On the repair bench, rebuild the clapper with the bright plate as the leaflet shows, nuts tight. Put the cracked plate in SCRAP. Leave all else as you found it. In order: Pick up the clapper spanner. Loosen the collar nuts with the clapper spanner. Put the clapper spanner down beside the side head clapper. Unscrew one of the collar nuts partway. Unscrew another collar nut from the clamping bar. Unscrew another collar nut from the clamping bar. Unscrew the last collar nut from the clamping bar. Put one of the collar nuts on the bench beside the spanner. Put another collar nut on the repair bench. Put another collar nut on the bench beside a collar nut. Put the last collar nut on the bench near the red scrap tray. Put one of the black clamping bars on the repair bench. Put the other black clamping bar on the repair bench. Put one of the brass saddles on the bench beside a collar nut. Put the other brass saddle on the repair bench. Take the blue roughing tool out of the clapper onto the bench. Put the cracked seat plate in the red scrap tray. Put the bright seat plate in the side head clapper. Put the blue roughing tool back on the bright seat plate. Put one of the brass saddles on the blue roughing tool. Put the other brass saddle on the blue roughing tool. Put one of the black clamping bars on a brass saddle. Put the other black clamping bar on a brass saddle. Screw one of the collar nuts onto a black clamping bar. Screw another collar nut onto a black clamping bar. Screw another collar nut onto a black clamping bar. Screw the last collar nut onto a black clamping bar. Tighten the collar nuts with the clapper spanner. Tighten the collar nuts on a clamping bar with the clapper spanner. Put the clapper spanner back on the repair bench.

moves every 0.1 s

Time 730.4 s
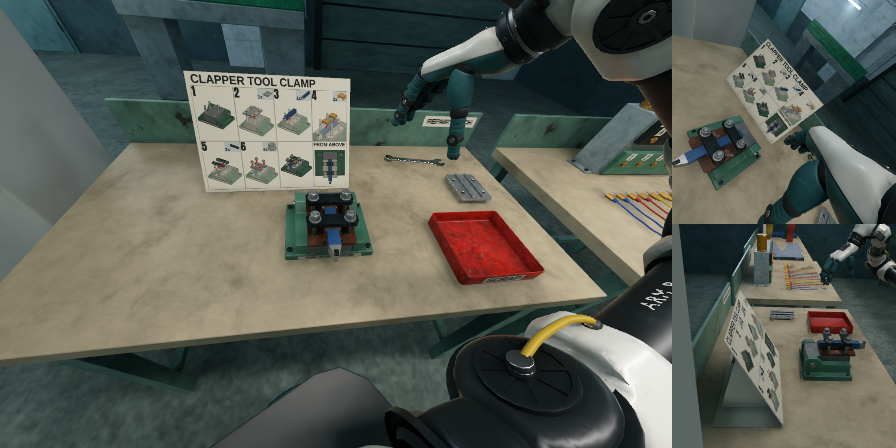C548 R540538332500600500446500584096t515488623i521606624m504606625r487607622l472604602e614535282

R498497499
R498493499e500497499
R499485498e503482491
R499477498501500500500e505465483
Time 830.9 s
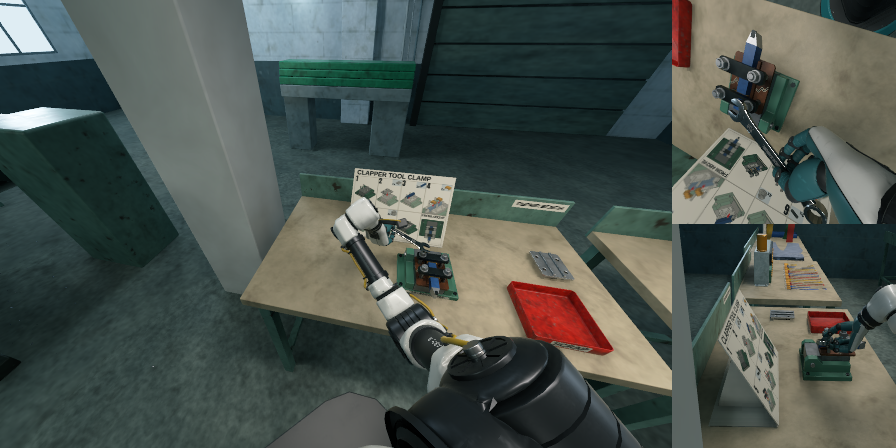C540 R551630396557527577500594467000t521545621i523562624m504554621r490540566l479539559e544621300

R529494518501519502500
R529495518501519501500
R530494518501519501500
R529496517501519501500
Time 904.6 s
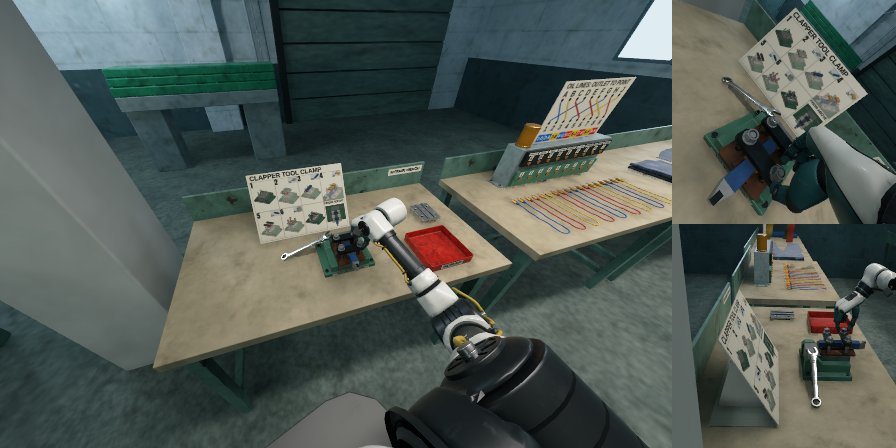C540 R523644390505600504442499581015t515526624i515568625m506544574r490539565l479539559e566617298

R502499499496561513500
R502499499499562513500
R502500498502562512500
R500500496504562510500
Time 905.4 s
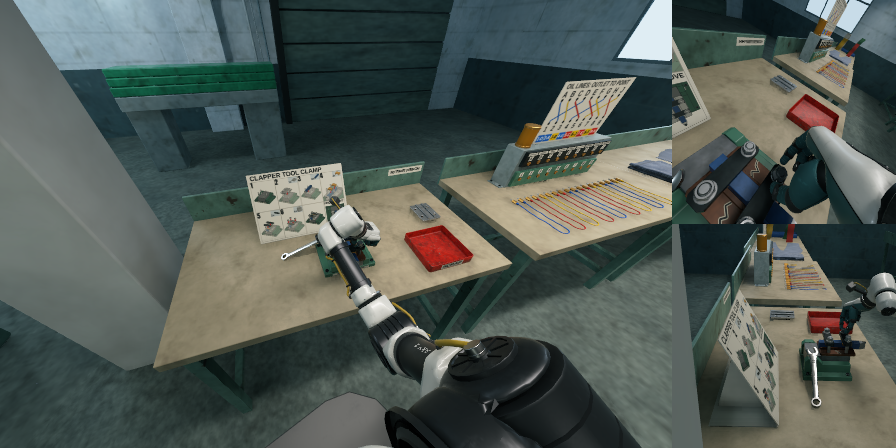C540 R524644390489597522591501542015t515526624i515568625m506544574r490540566l479539560e531624297

R496498498500560499500
R497498498499547499500
R499497498499525499500
hold
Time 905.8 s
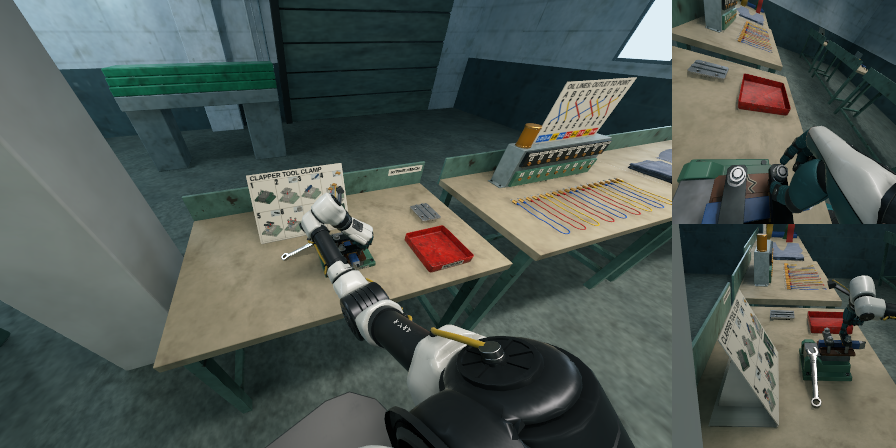C540 R523644390504597524598500481015t515526624i515568625m506544574r490540566l479539560e518613307

hold
R500497498500500500500
R499498498t500504500i500496500
hold
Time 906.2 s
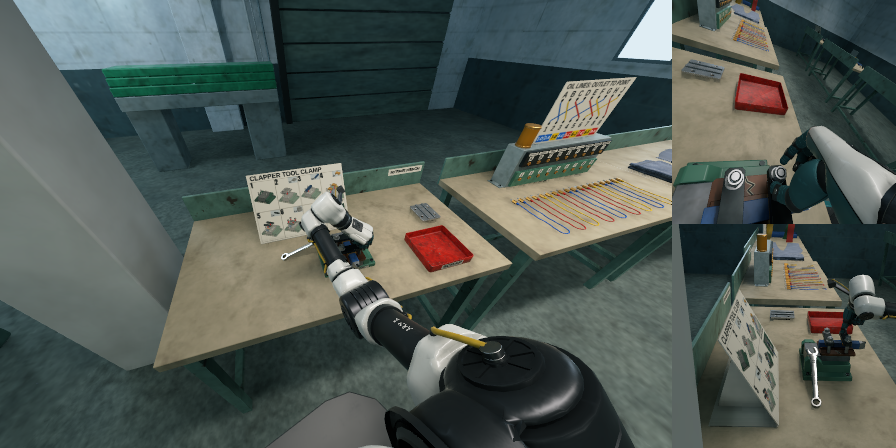C540 R523644390505597524598500480014t515527624i515568625m506544574r490540566l479539560e518613308

Rt500504500i500495500
Rt500504500i500495500
Ri500495500
Rt500503500i499500500
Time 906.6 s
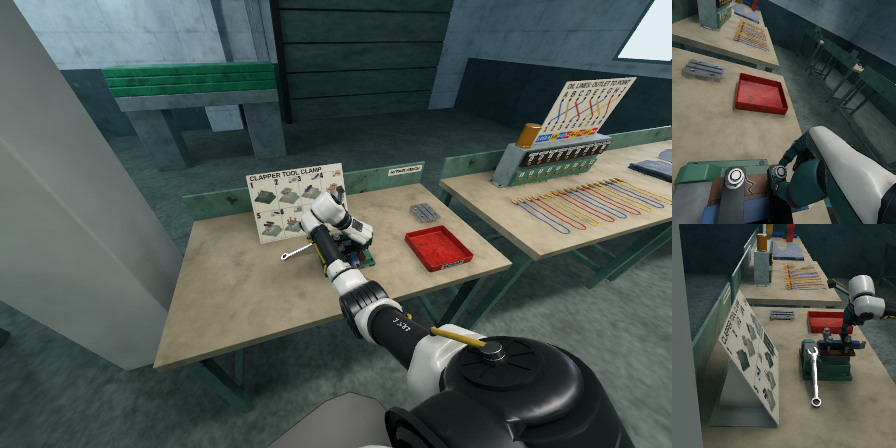C540 R523644390505597524598500480007t515531625i515563626m506544574r490540566l479539560e518613308

Rt500504499i501494498
Rt501510497i502489496m500500497r500500497l500500498
R500498499500497500500t501515495i502484495l501500497
R501498499500479500500i502485495m500500497r500500497
R502498499500458500500i503485495m500500497r500500497l501501497
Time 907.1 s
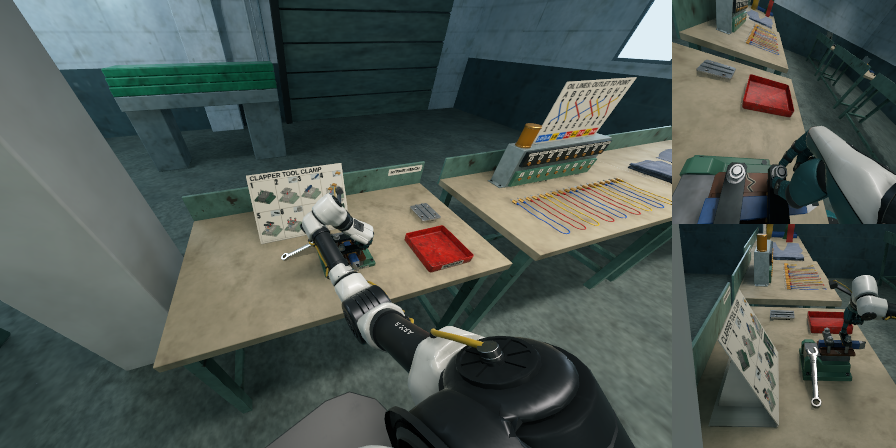C540 R523644390501597524600500496005t515533624i515562625m506544571r490540562l479539557e519615306

R503498499500444500500i503484495m500500497
R503498500499439500500m500500497r500500497l500500498
R502498501497438498500t502515495i502485495m500500497r500501497l500500498
R501498502496437495500
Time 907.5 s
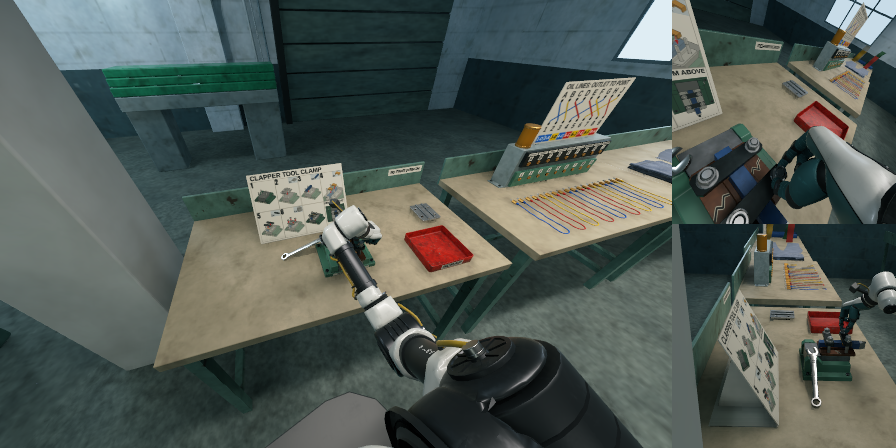C540 R524644390485598514570500571006t515532624i516561625m506544567r490541559l479540554e537625295

R499498502496437492500m500500497r500501498l500501498
R498498502496438490500
R497498501497438488500t501515495i502486495m500500497r499501498l500501498
R497498500499440487500
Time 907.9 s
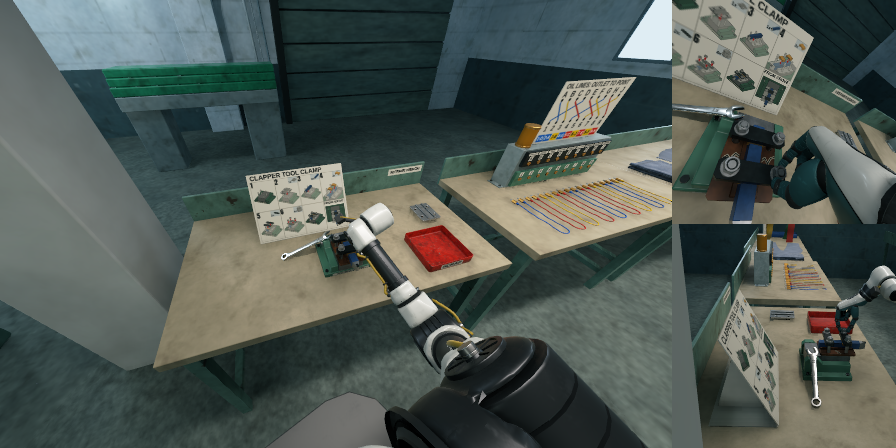C540 R523644390495600500494499600006t516532624i516561625m506544564r490542557l478541552e556623296

R497498499503440487500
R497498498505442488500m500501499r500502499l500501499
R498498497507444490500
R499498497508445492500
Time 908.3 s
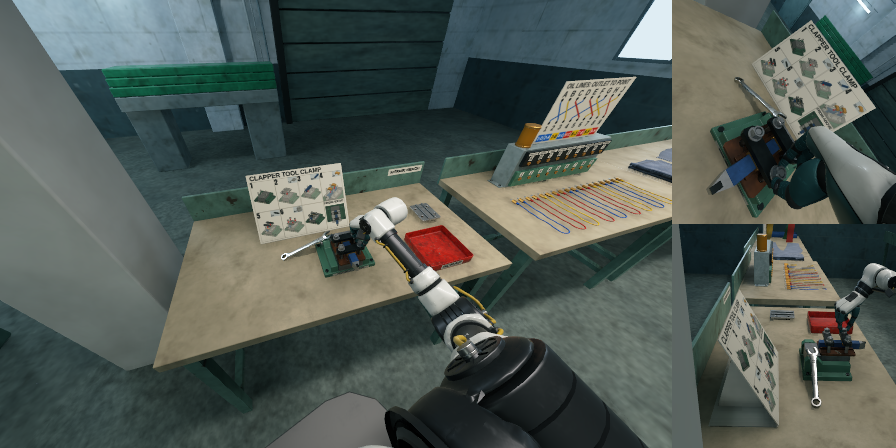C540 R523644390508599510425500567006t516532624i515561625m506545563r490543555l478542551e567616299

R500499497508447495500
R501499498507448497500
R502498498506448499500
R502498499504447500500
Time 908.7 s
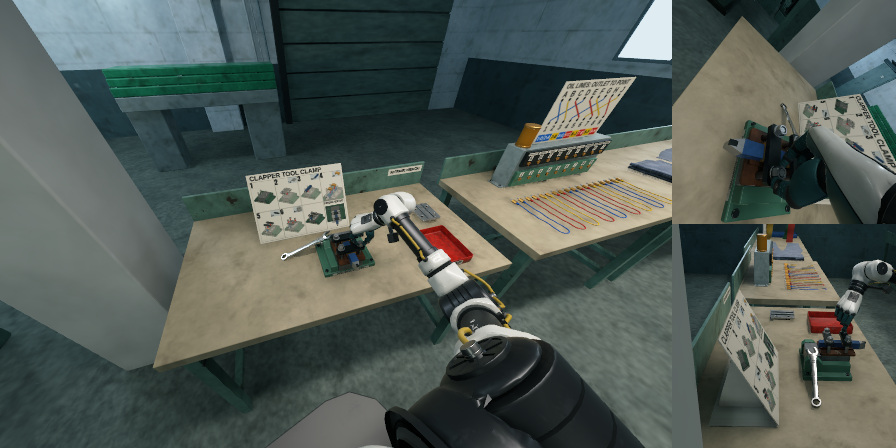C540 R523644390500597523400500502006t516532624i515561625m506545563r490543555l478542551e571608305

R503498500502448500500
R502498500501447500500
R502498500503449500500
R501498499504452500500t498513496
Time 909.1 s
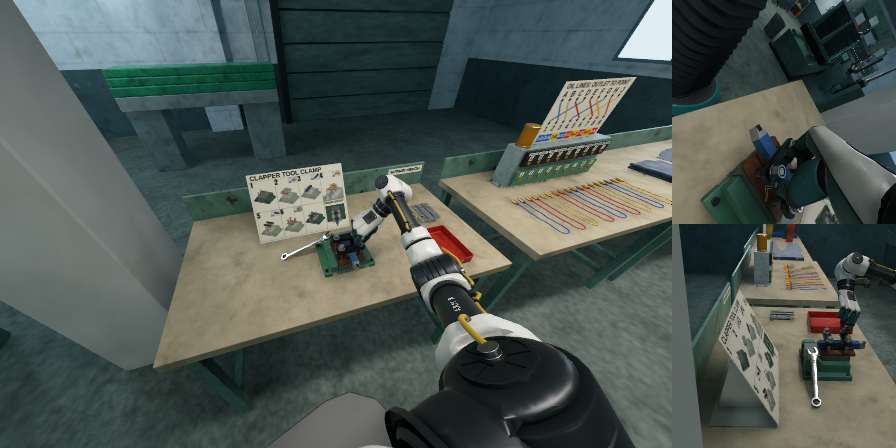C540 R523644390484596522422501437005t518533624i515562625m506545563r490543555l478542551e556601318

R500498498503469500500
R500498498501486499500
R500498498
hold
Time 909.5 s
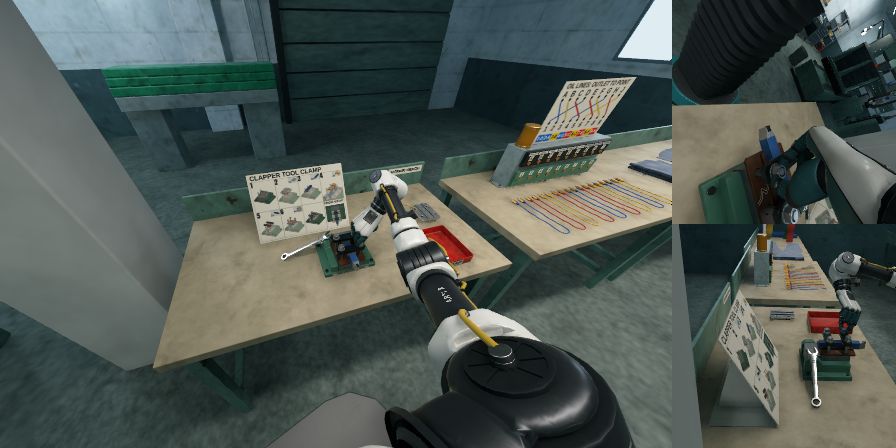C540 R523644390479596521436503423005t517533624i515562625m506545563r490543555l478542550e548596323

hold
R499498499497503499500t499507498i502491498
R499498499495508498500t501500500i500500501
R499498499496519499500t500498500i499502500
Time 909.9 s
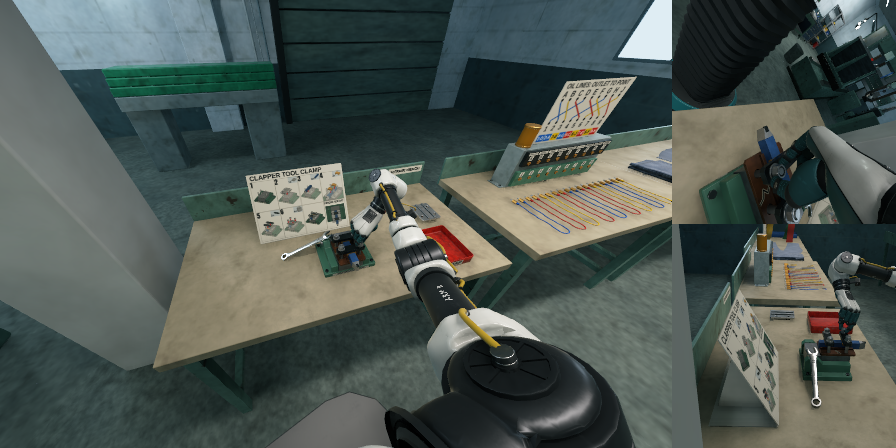C540 R523644390482597518431501428007t517532624i515563626m506545563r490543555l478542550e547595323

R499499498498530499500t500496500i499504499
R500498497500537500500t500496500i500504499
R499498496500544500500t500497500
R498498497499549500500m500500501
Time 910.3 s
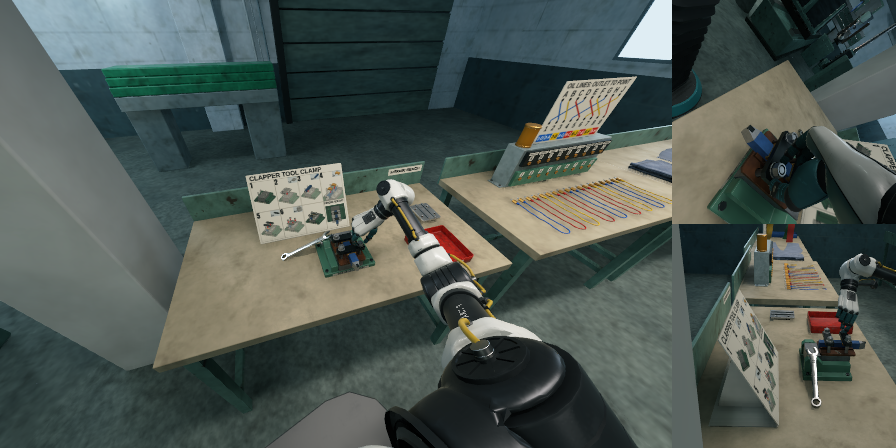C540 R523644390494597523404501472013t517528624i515568625m506545563r490543555l478542550e562604313

R496498497498552501500t499499500m500499502r500499502l500499501
R496498499496552502500t499499500m500499505r500498504l501498504
R496498500495552502500t499498500m500500506r500499503l500499503
R498498501494552503500t499498500r500498506l501499505
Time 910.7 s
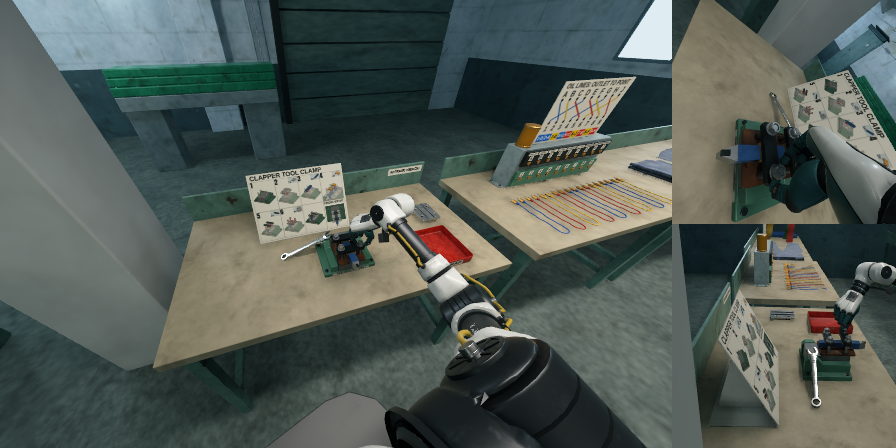C540 R523644390506598517406500533014t517527624i515568625m507544567r490542559l478540553e571610303

R498498501493553505500m500501503r500499505
R500499501492555508500m500500502r500500504l500500503
R501499501493558510500t499500500m500500502r500500502l500500502
R502499500495559512500m500500502r500500502l500500502
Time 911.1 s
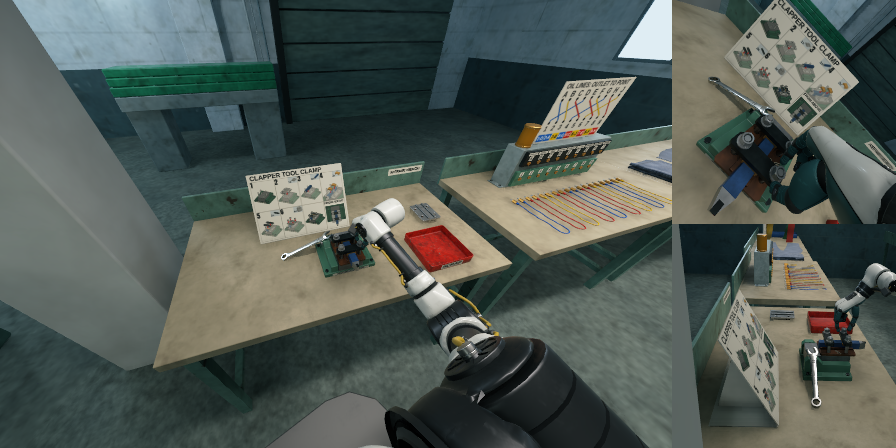C540 R523643390501600501461499592015t516526624i515568625m507545571r490541564l478540558e565618298

R502499499497560513500
R502500498499562514500m500500502
R501500497502562512500r500499501l501499501
R500500496504562510500m500499501
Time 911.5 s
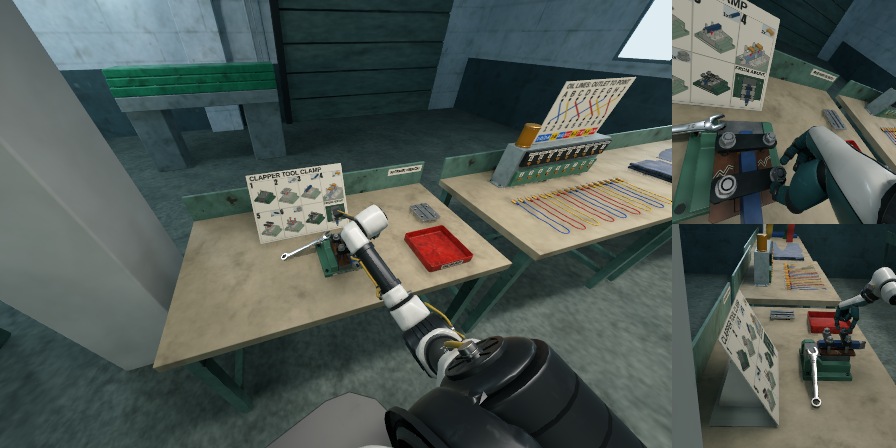C540 R523643390485599507542500591015t515526624i515568625m507545573r490540566l479539559e552624295

R499499496505562507500m500499501
R498499496504562504500
R497499496502562501500
R496499497500561500500
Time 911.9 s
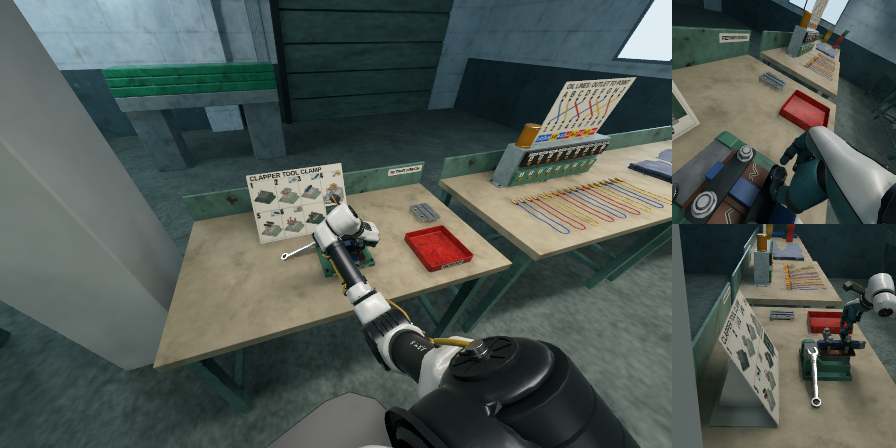C540 R524644390492597523595501531015t515526624i515568625m507544574r490540566l479539560e531624297

R496499498500560499500
R497498498499546499500
R498497498499524499500
hold
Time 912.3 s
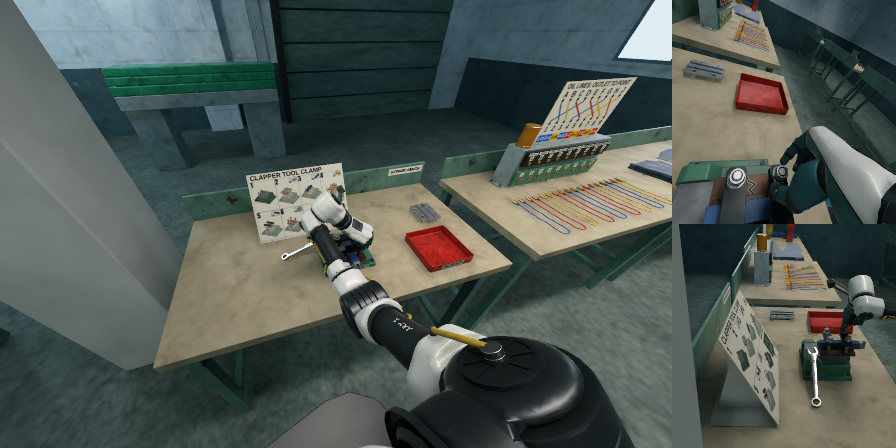C540 R523644390505597524598500479015t515526624i515568625m507544574r490540566l479539560e518613307

hold
hold
Rt500503500i500495500
R499499499501496500500
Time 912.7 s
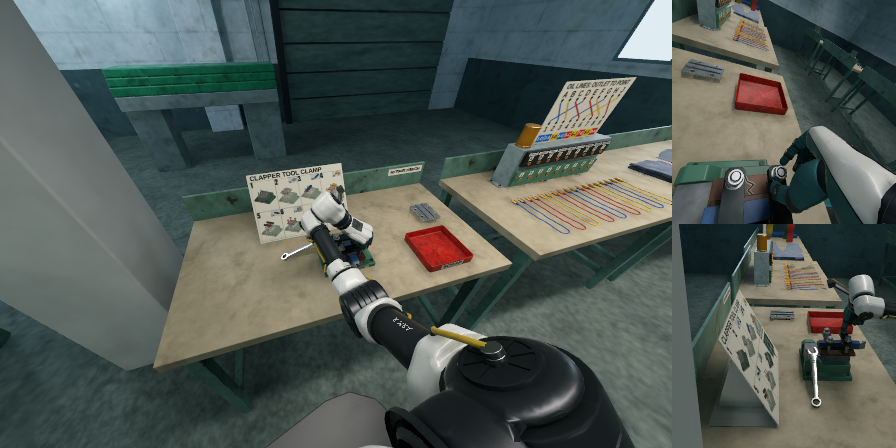C540 R523644390505597524598500480012t515527624i515566625m507544574r490540566l479539560e518612308

R500499499501477500500t500503501i500495500
R502499498500456500500t500503501i501495500
R504498498499442500500t500504500i500499499
R503497500498438499500t500505500
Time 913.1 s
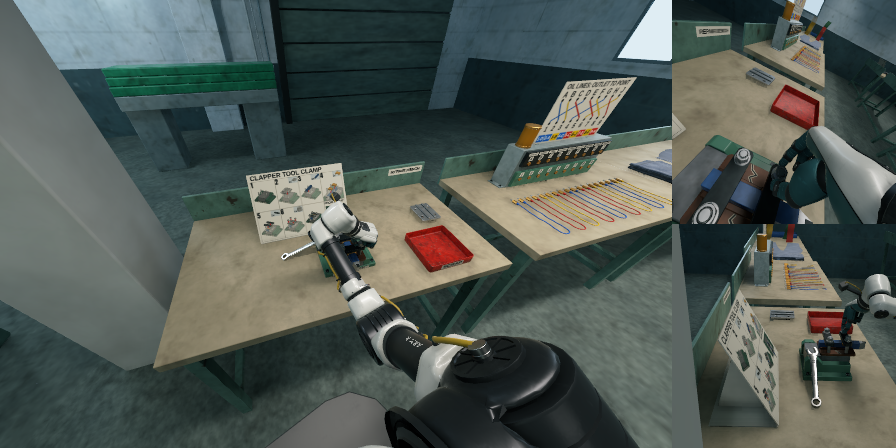C540 R524644390491597522593501537009t515530625i516563625m507544574r490540566l479539560e527622299

R502497501497438497500t500506498i501494498
R500497502496437495500t501511496i502488497m500500497r500500497l500500498
R500498502495437493500t501516494i503483495
R498497502496437490500m500500497r500500497l501500497
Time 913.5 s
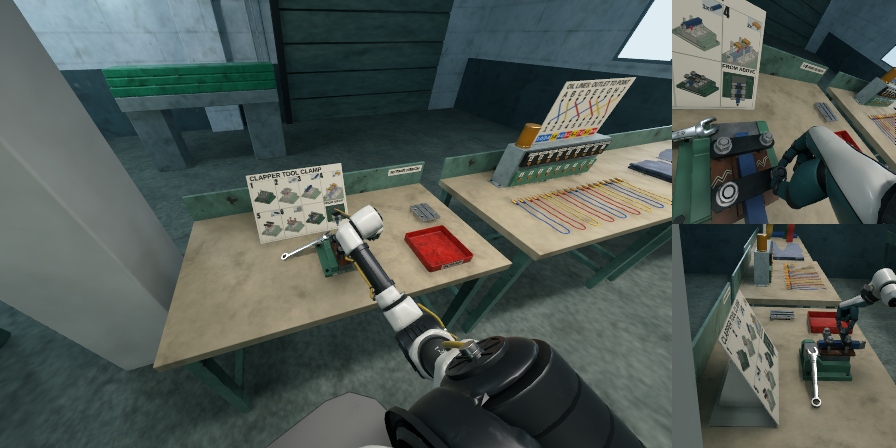C540 R523644390487599505533500594005t516531624i516560625m507544571r490540564l479539558e548625294

R497497501498438488500i502486495m500500497r500500497l501501497
R497497500500439487500m500500497r500500497
R497497499503442487500m500500497r500500497l500500498
R498498498506443488500m500500497r500500497l500500498
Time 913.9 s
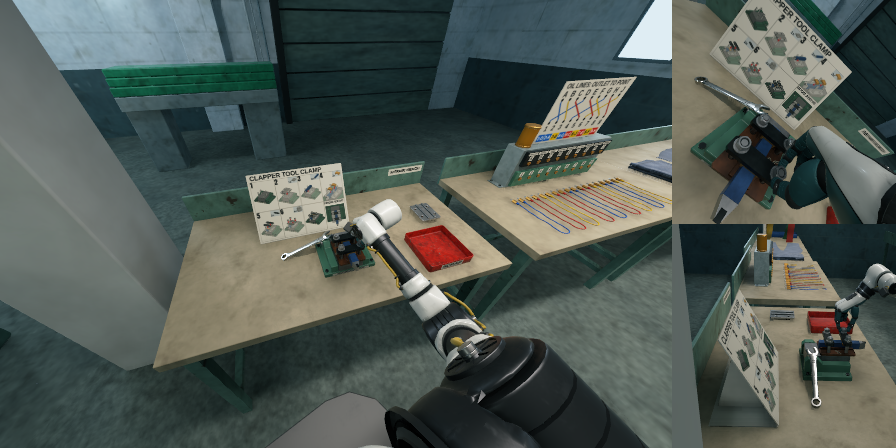C540 R523644390504600503454500589006t517531624i516560625m507544568r490540560l479539555e563619297

R499498497507444491500
R500498497507446493500m500500497r500501498l500501498
R501498497507447495500
R501498498507447497500
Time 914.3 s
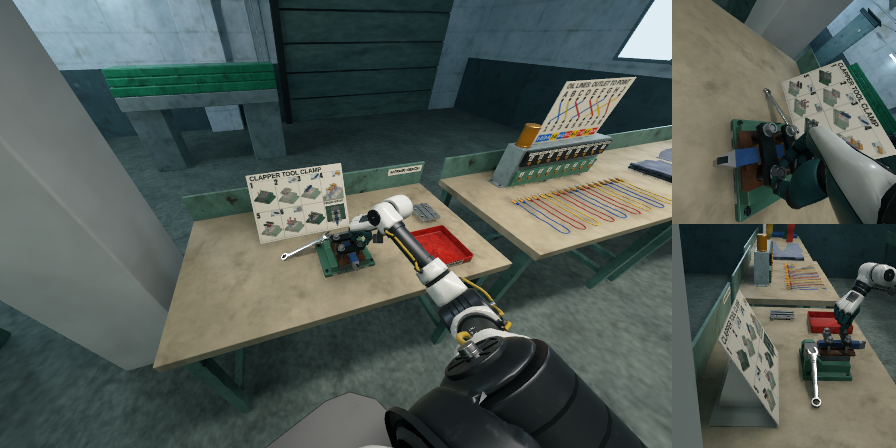C540 R523644390507598518406500535005t517532624i516561625m507544564r490541558l479540552e571612302

R502498498506448499500i502485495m500501498r500501498l500501499
R502498499504448500500
R503498500502448501500
R502498500501448500500t499514496r499502499l500501499
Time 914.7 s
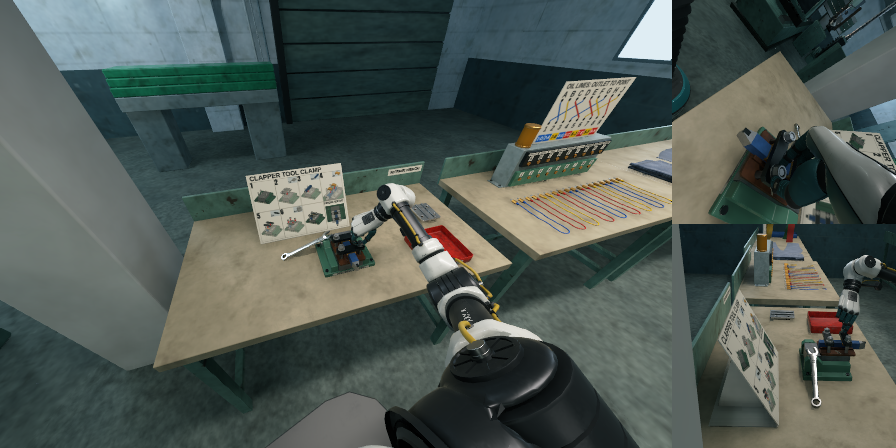C540 R523644390492597524406500466005t518533624i515561625m507545563r490541556l478541552e565605311

R502498500503448500500
R501498500504453500500
R501497499503470500500
Rt497512496i503483494
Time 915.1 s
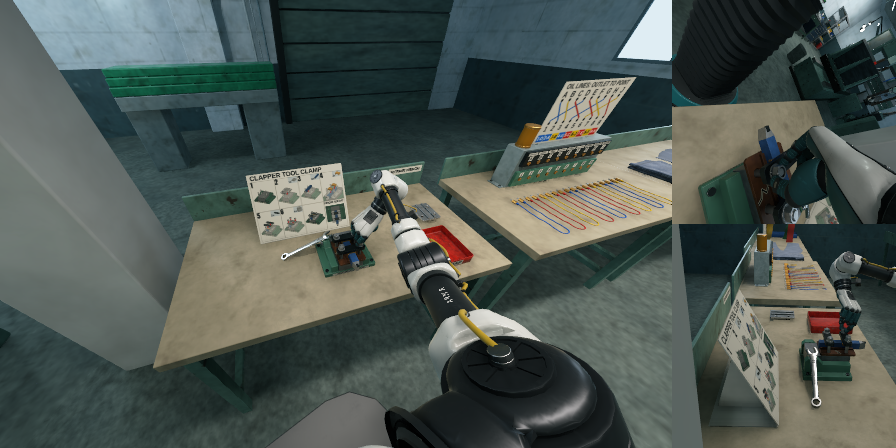C540 R523643390480596521436503424005t518533624i515562625m507545563r490543556l478542551e549597322

hold
hold
R499498499497503499500t498509497i502488496
R499498500494508498500t500503499i501496499
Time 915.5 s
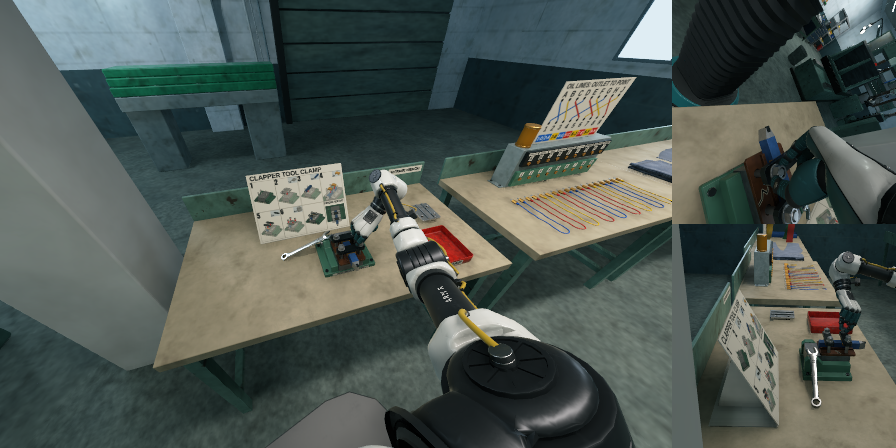C540 R523644390480596519434502425006t517533624i516562625m507545563r490543556l478542551e548596323

R499498500495519499500t501499500i500501500
R499498499498530499500t501497500i500503500
R500498497499537500500t500495500i500504500
R499497496499542500500t500496500i500503500
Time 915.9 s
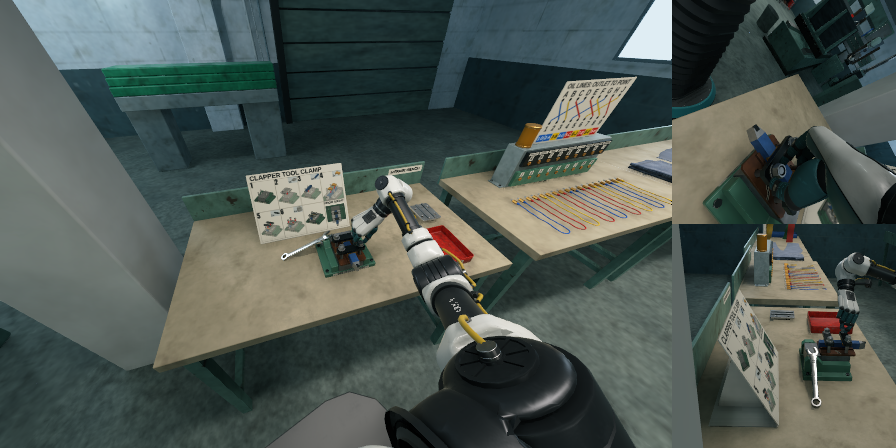C540 R523644390490597522410501456012t518529624i516566625m507545563r490543556l478542551e557602317

R498498497499548500500
R496498498498552500500
R496498499496553502500t499499500m500499504r500499504l501498502
R497497500495552503500t498499501m500499506l500499503
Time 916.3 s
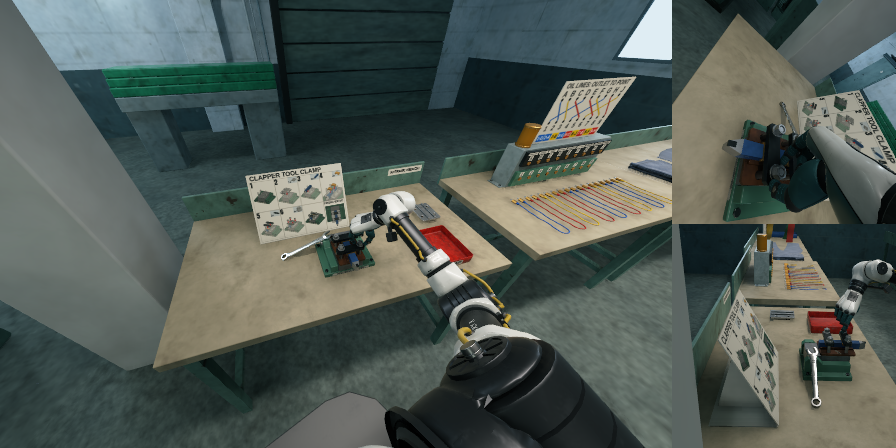C540 R523643390504598520403500522013t517527624i516567626m507544565r490542558l478541552e570609305

R498498501493553504500t498498501m499500506r500498507l501498506
R499498502492553505500m499500506l500499504
R500499502492555507500m500500502r500501503
R501499501493558509500i499500500m500500502r500500502l500500502
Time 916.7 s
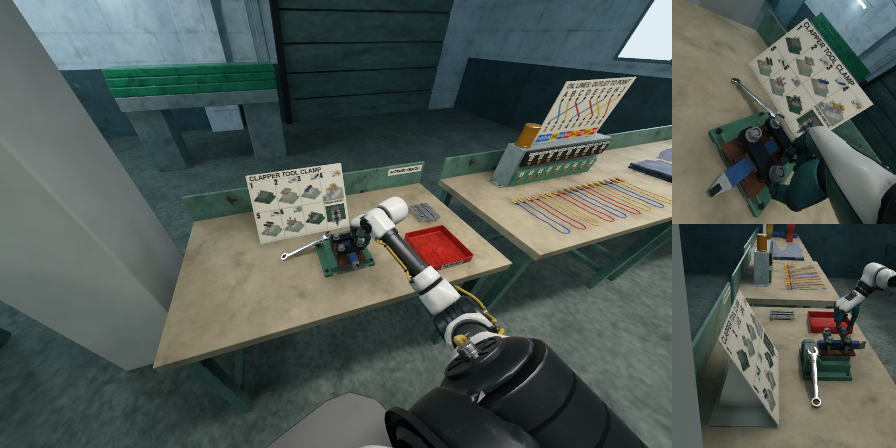C540 R523643390505600505442499581015t516526625i516568626m506544571r490541563l478540557e568615299

R501499500494559512500m500500502r500500502
R502499499496561514500m500499503
R503500499499562514500m500500502l501500501
R502500498502562512500m500500502r500499501
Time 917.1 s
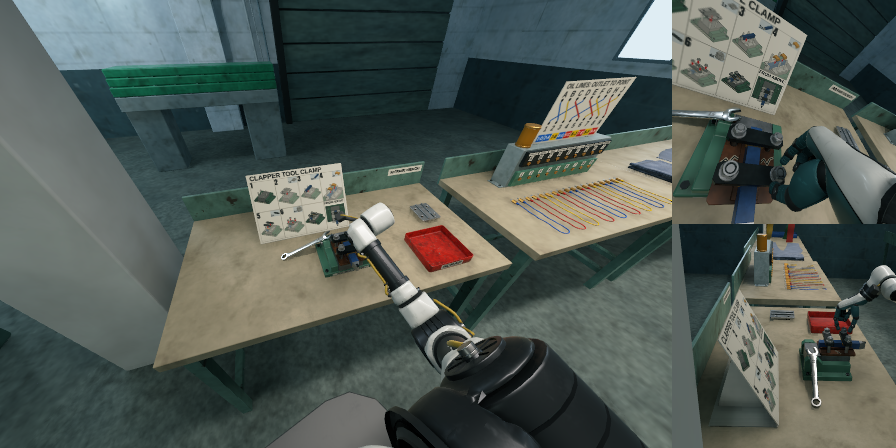C540 R523643390488599503519500598015t516526625i515568626m506543573r490541565l479540559e557622295

R501500497503562509500
R499499496504563507500l500499501
R498500496504563504500
R496500497503563502500
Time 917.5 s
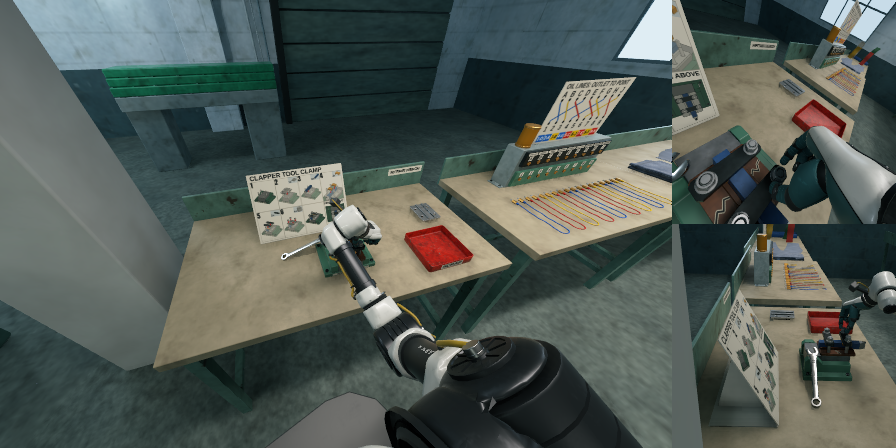C540 R524643390487597520586501551015t516526625i515568626m506543574r490540566l479539560e537625295

R496499498501561500500
R496498498500560500500
R497497498500548499500
R498497498500526499500
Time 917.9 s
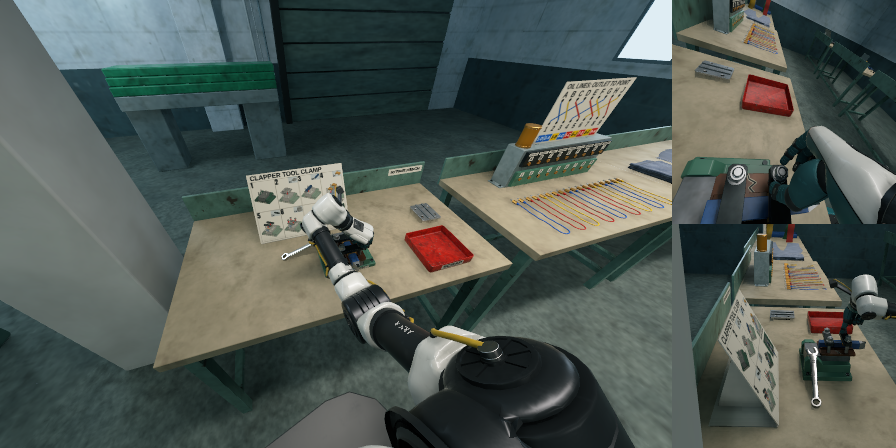C540 R523644390504597525598501482015t516526625i515568626m506543574r490540566l479539560e519615306

R500497497499508499500
hold
R500497498500500500500
hold
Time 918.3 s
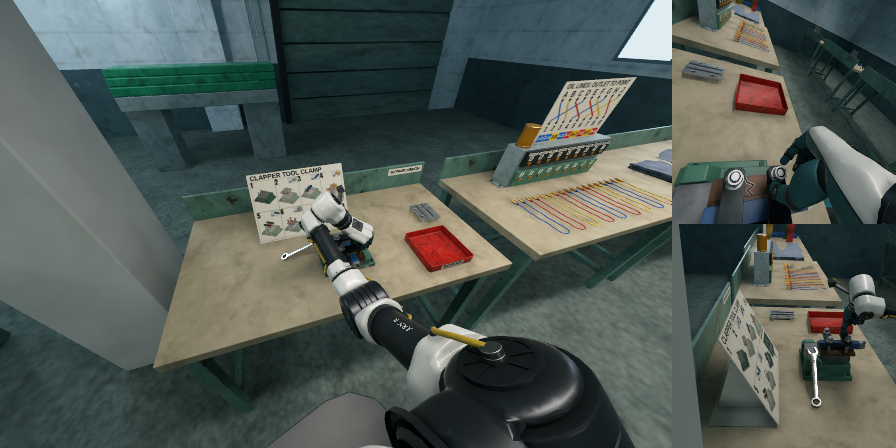C540 R523643390505597524598500480015t516526625i515568626m506543574r490540566l479539560e518613308

Rt499507500i500494500
R499499499
Rt500506500i501494500
Rt500506500i501493500
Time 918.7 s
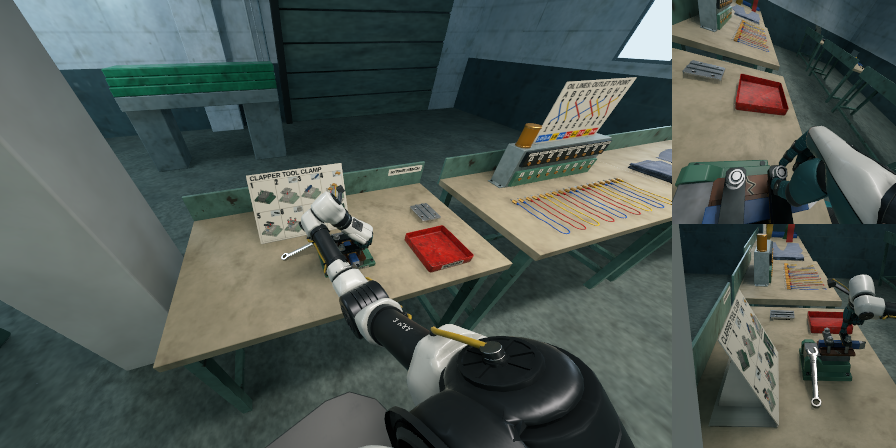C540 R523643390505597524598500480007t515531625i515563626m506543574r490540566l479539560e518613308

Rt500505498i501494498m500500499
Rt501511496i502489496m500500497r500501498l501501498
Rt501517494i502484494r500500497
Rm500500497r500500497l501500497
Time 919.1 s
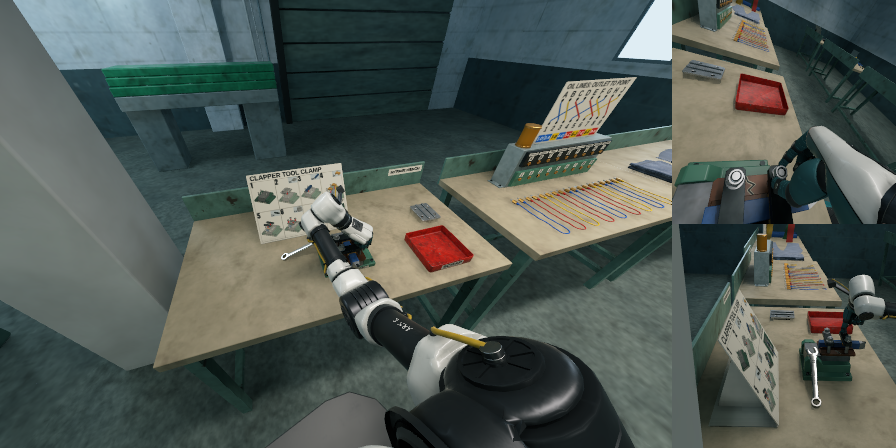C540 R523644390505597524598500480005t515532624i515561625m506544572r490540564l479540558e518613308

R499498498500497500500m500500497r500500497l501500497
R500498499500479500500m500500497r500500497
R502498499500460500500m500500497r500500497l500500498
R503498499500447500500t502515495i503484494m500500497r500500497l500500498
